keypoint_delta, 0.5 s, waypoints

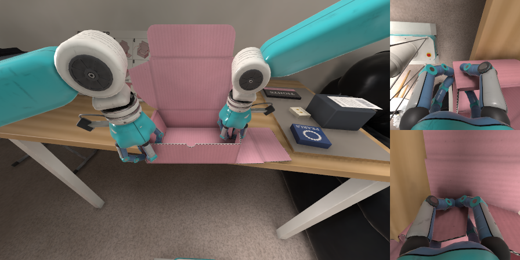R 111 286 318, 1 98 20, -69 15 -71, 2, tips 0 -7 118, 7 0 118, 0 8 117, -8 0 118. L -122 256 214, 4 99 11, -71 -5 70, 21, tips 0 21 121, 12 0 118, 0 -13 118, -23 0 121. Base. Head 2 40. Camera 1036, 0 64 77, 100 0 0

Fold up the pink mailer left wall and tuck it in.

R495418494488501497494499503t500500500i493500497m500494498r506500497 L498502501493499504504500493t500502501i509500503m500491503r500500501 B500500500
